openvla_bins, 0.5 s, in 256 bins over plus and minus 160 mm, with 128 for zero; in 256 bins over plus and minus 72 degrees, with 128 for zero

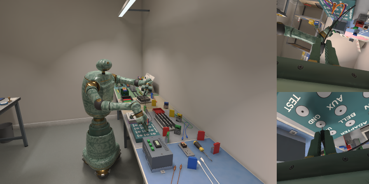R 66 294 1284, 44 89 12, 27 -26 93, 10. L 64 29 1614, -25 64 -72, 97 16 -19, 11. Base. Camera 730, -1 -96 -28

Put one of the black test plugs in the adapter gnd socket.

129 134 127 128 128 128 1 128 128 128 128 128 128 0 128 128 128
